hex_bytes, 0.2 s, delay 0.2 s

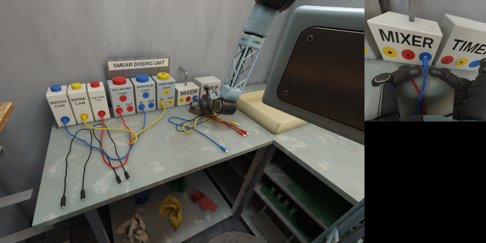R 134 487 948, -35 37 86, 90 -13 42, 14, tips 0 -20 159, 30 125 156, 0 17 161, -30 125 157. Camera 1332, 4 56 83, 100 -7 0

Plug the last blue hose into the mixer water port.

800800800800800800F618008427FA8008008008007B4800800800800
